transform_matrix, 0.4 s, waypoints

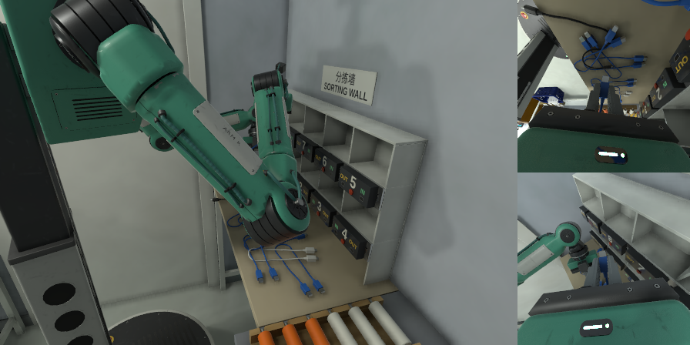R 572 -44 395, 61 58 -54, 68 -73 0, 15. L 554 46 170, -27 -44 -86, 81 -58 4, 15. Base. Camera -1 -775 605, 51 75 -42, 83 -56 1
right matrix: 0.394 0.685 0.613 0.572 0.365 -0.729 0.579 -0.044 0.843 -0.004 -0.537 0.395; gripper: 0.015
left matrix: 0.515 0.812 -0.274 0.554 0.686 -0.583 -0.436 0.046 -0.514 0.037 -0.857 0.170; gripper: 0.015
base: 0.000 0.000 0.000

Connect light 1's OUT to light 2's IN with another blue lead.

right matrix: 0.489 0.566 0.663 0.578 0.332 -0.824 0.459 -0.082 0.806 -0.004 -0.591 0.327; gripper: 0.000
left matrix: 0.730 0.632 -0.260 0.564 0.585 -0.775 -0.240 0.056 -0.353 0.023 -0.935 0.167; gripper: 0.000
